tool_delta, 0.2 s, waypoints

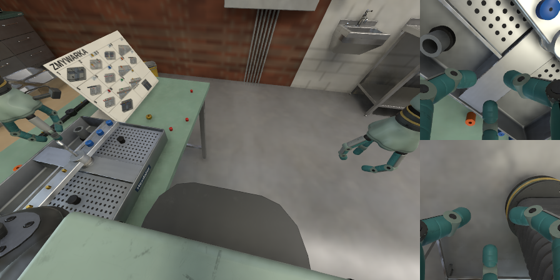R 451 369 228, 0 100 0, -66 0 -75, 48, tips 0 -32 147, 28 16 147, -28 16 147. L -497 332 292, 0 100 0, 89 0 -46, 34, tips 0 25 147, 22 -12 146, -22 -12 147. Base. Camera 472, 0 78 63, 100 0 0

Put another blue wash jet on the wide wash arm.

R500500500500500500501t500500500i500500500m499499500 L491479515501500500499t500500500i500501500m500500500 B500500500
